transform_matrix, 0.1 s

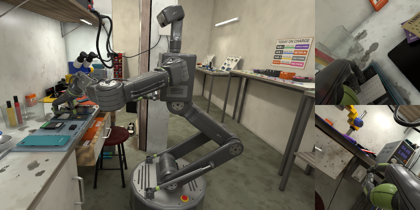R 283 -448 636, 71 5 -70, 70 5 71, 0, tips 33 78 95, 29 110 121, 6 40 64, -10 38 59, -22 38 54. L 566 151 730, 1 0 -100, -100 7 -1, 27, tips 16 -18 106, 16 -75 107, 7 -44 74, -10 -40 66, -21 -39 59. Base. Camera 168 978 1071, -7 -95 -30, -100 6 5
right matrix: -0.077 0.702 0.708 0.283 0.997 0.055 0.055 -0.448 0.000 0.710 -0.704 0.636; gripper: 0.000; thumb: 0.033 0.078 0.095; index: 0.029 0.110 0.121; middle: 0.006 0.040 0.064; ring: -0.010 0.038 0.059; little: -0.022 0.038 0.054
left matrix: -0.069 -0.998 0.010 0.566 -0.998 0.069 0.001 0.151 -0.001 -0.010 -1.000 0.730; gripper: 0.027; thumb: 0.016 -0.018 0.106; index: 0.016 -0.075 0.107; middle: 0.007 -0.044 0.074; ring: -0.010 -0.040 0.066; little: -0.021 -0.039 0.059
base: 0.000 0.000 0.000

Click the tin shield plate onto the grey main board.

right matrix: -0.077 0.702 0.708 0.283 0.997 0.054 0.055 -0.448 0.000 0.710 -0.704 0.636; index: 0.029 0.110 0.122; middle: 0.005 0.040 0.065; ring: -0.010 0.038 0.058
left matrix: -0.068 -0.998 0.008 0.566 -0.998 0.068 0.001 0.151 -0.002 -0.008 -1.000 0.730; gripper: 0.021; thumb: 0.017 -0.022 0.106; index: 0.017 -0.070 0.107; middle: 0.006 -0.044 0.074; little: -0.021 -0.040 0.060
